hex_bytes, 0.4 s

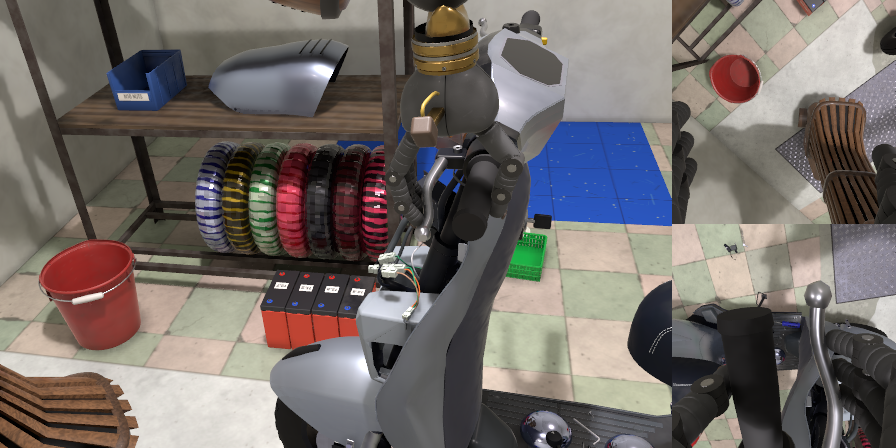R 97 345 576, 8 100 -3, -95 8 31, 64, tips 0 -41 146, 23 38 147, 0 41 147, -23 44 147. L -595 200 1471, 0 100 0, 53 0 -84, 126, tips 0 76 145, 23 -74 147, 0 -74 147, -23 -74 147. Camera 1363, -4 53 85, 100 8 0

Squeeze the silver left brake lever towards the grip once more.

7FF7C080C800800800AAD80087D7C780078F7ED8007827EA8007657D6800800800800800800000800800800800800800800800800800800800
